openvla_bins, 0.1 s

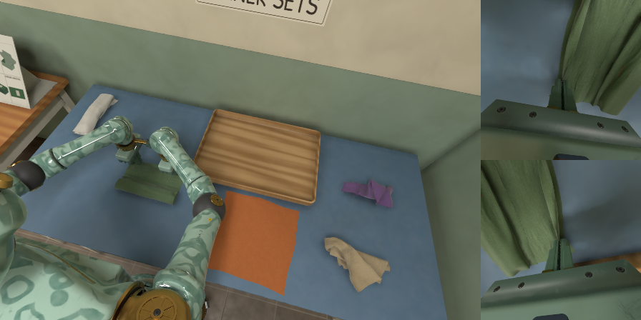R -258 46 968, -4 53 85, 24 -82 53, 2. L -415 5 983, -4 52 86, -23 83 -51, 2. Base. Camera 874, 5 -53 -85

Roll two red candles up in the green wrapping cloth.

128 126 122 128 128 128 10 128 127 121 127 128 128 0 128 128 128
